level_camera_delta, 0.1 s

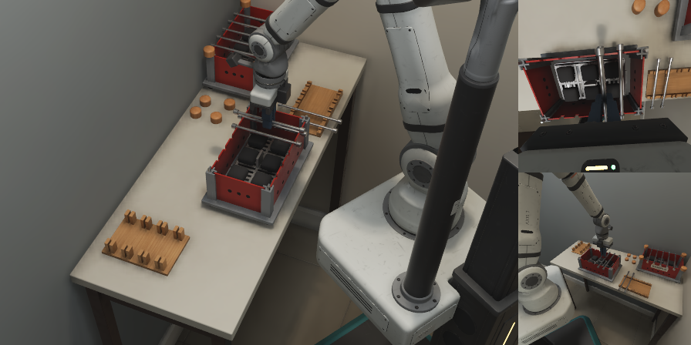R 24 1119 1193, 0 100 0, 38 0 93, 7. Base. Camera 1271, 0 73 68, 100 0 0

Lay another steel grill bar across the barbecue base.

R483503472499500500493 B500500500
